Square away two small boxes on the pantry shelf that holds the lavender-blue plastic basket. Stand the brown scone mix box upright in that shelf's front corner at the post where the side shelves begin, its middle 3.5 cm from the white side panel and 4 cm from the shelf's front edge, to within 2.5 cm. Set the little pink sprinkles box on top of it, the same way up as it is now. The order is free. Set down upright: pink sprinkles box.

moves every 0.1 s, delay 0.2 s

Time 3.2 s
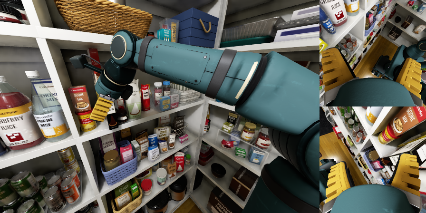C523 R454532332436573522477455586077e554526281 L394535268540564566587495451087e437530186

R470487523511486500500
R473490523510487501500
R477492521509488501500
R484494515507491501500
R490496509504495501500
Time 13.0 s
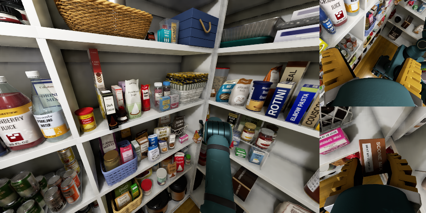C523 R589645440499581558595482526043e557569342 L394535268540564566587495451087e437530186

R490501531496515494500
R490503529497512495500
R491504524498509496500
R494507518499506497500
R497510513499502499500
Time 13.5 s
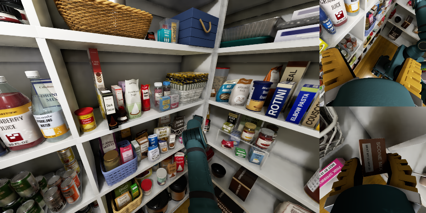C523 R584645455521584550596473505043e544589352 L394535268540564566587495451087e437530186

R499510508
R500509503500500500521
R500504501
hold
hold
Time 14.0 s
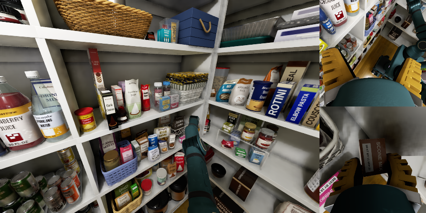C523 R583649459523584549596472503043e547600354 L394535268540564566587495451087e437530186

hold
hold
hold
hold
R501495495500499500500
R501491488
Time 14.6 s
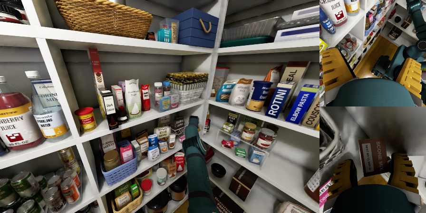C523 R583649459523584549596472503063e547600354 L394535268540564566587495451087e437530186

R500485480500498500500
R499482475499495500500
R497485478497491499500
R496491484496486498500
R495497492496483498500
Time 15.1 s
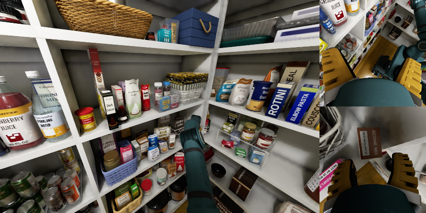C523 R583642450520584550595472509064e541580349 L394535268540564566587495451087e437530186

R495499496496482497500
R495500498496482497500
R494501498497482497500
R495501498497482497500
R495500499497482497500
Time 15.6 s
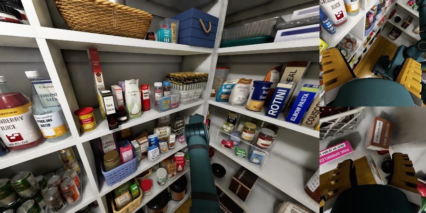C523 R580641446509587548586468541064e546575347 L394535268540564566587495451087e437530186

R495500499497482496500
R494501498498482496500
R495501498498482496500
R495501498498482496488
R495501498499481496500
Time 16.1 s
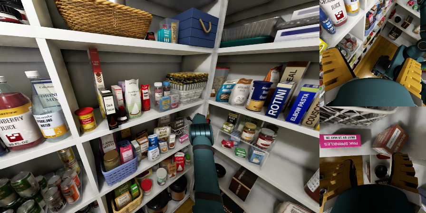C523 R577641445499589546564466568064e550575346 L394535268540564566587495451087e437530186

R495500498499482496500
R494500498499482496500
R494501498500481495500
R495500498500482495500
R495500498500482496500
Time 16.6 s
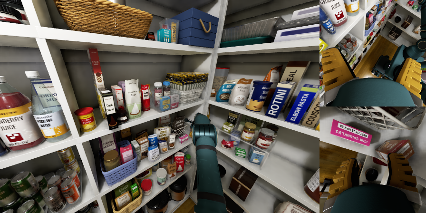C523 R574642444491590542534463587053e553576346 L394535268540564566587495451087e437530186

R495500498501482496500
R495501499501482496500
R495501498501482496500
R495501498502482496500
R495500498502482496500
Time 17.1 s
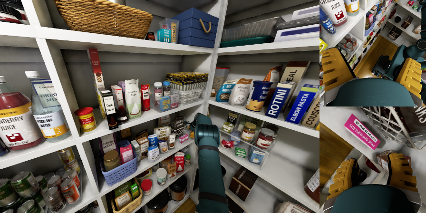C523 R571642443485591539499460592053e555576346 L394535268540564566587495451087e437530186

R495501498502482496500
R494501498503482496500
R494501498503482497500
R496500498503483497500
R496500499503485498500
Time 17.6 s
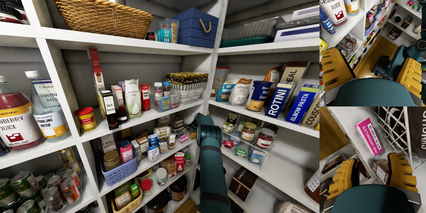C523 R568642442478590537462457582053e557576345 L394535268540564566587495451087e437530186

R496500499502489498500
R498501499501494499500
R499500500500497500500
R501500500500499500500
hold
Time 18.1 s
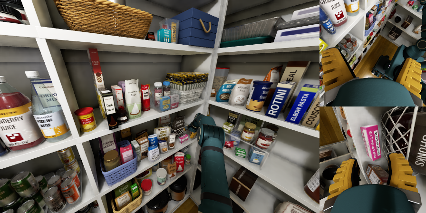C523 R566642441474590536447456573053e559577345 L394535268540564566587495451087e437530186

R500500500
R499501500
R498506502501500501500
R497512504502500502500
R496520506503500502500
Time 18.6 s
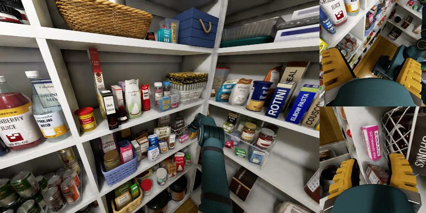C523 R566643442474589536447455572053e559578345 L394535268540564566587495451087e437530186

R494523508504500502500
R494523508503500502500
R495519508
R494518507
R494516507500501501500
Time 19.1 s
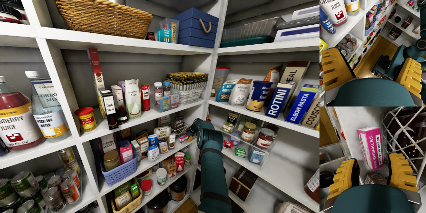C523 R563655446471587540449450570053e559585348 L394535268540564566587495451087e437530186

R495512506498503501500
R497509504495506502500
R499504501493509503500
R500501499491512504500
R500500499490514505500
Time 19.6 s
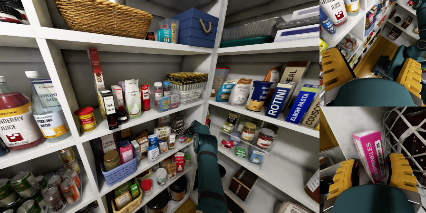C523 R561660448471589536459455579053e557594351 L394535268540564566587495451087e437530186

R500500499490514506500
R500501499491514507500
R501501499491514507500
R501501498491514508500
R501500498492515509500
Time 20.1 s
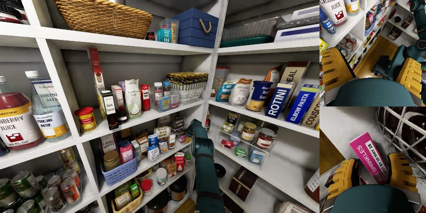C523 R561660447469591528487467593053e556601353 L394535268540564566587495451087e437530186

R500500499493514509500
R500500499494514509500
R500501499495514510500
R500500499495514510500
R500501499495514510500
